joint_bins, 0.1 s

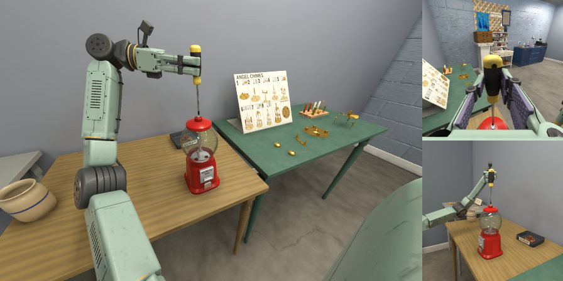R joints -11 91 29 66 40 94 37, 639 -261 479, -57 -81 -12, -82 58 -1, 31. Torso joints 617. Base. Camera 230 -49 520, 70 -46 -55, -55 -83 0

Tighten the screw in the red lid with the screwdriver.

120 126 130 142 136 115 120 40 128 128 128 128
